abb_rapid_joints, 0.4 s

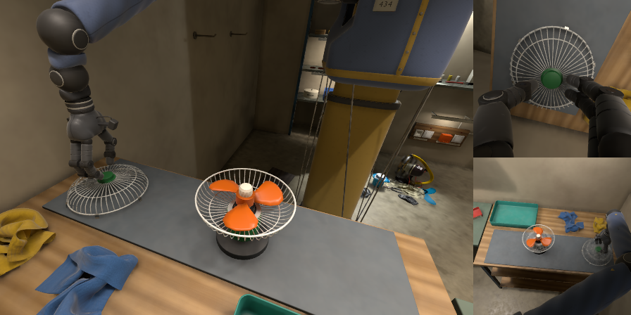R joints 94 56 -124 64 -63 15 83, 800 -730 108, -1 1 -100, 95 30 -1, 50, tips 0 -37 176, 15 36 178, -15 36 178. Torso joints 863. Base. Camera 1147 -139 490, -79 -34 -51, -41 91 4
MoveAbsJ [93.9,56.2,-124.4,63.7,-63.0,15.4,83.1], vmax, fine, tool0;
g_MoveTo 50.4;
Set_thumb [0.0,-37.1,176.4];
Set_index [15.2,35.7,177.9];
Set_middle [-15.2,36.0,177.9];
Set_torso [863.5];
Set_base [0.0,0.0,0.0];

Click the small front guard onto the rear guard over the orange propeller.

MoveAbsJ [91.5,55.8,-123.7,63.0,-61.2,15.0,83.4], vmax, fine, tool0;
g_MoveTo 50.6;
Set_thumb [0.0,-37.2,176.4];
Set_index [15.2,35.8,177.9];
Set_middle [-15.2,35.6,178.1];
